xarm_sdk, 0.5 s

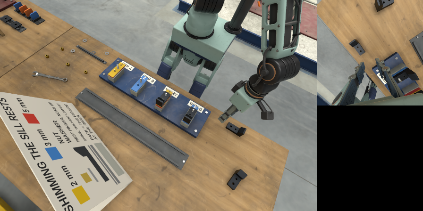R 344 306 99, 0 -1 -100, 94 -35 0, 41. Base. Camera 752 194 689, -43 -20 -88, -55 83 8
arm.set_servo_cartesian([344.2, 305.9, 98.7, 179.9, 0.6, 69.2])
arm.set_gripper_position(255)
base.move(0.0, 0.0, 0.0)

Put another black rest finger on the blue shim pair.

arm.set_servo_cartesian([328.0, 370.6, 75.1, 179.8, 0.2, 87.7])
